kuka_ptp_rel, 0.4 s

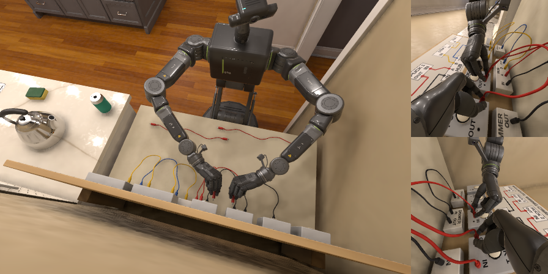R joints 100 22 -104 72 20 1 32, 713 28 146, 77 26 -58, 3 90 44, 1, tips 13 35 125, 16 58 126, 7 44 68, -10 41 61, -22 41 55. L joints 109 36 -117 75 17 14 44, 711 111 149, 71 -23 -66, -11 89 -44, 2, tips 16 -34 125, 16 -58 126, 6 -44 64, -10 -42 57, -22 -42 51. Torso joints 218. Base. Camera 840 58 1013, -39 -14 -91, -24 97 -4

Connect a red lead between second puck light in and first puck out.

R: PTP_REL {A1 0.57, A2 -1.55, A3 -2.19, A4 -3.80, A5 0.13, A6 4.09, A7 0.56}
R: GRIP(0.0)
L: PTP_REL {A1 -0.96, A2 -1.36, A3 -0.49, A4 -4.60, A5 -0.83, A6 5.21, A7 -0.23}
L: GRIP(0.4)
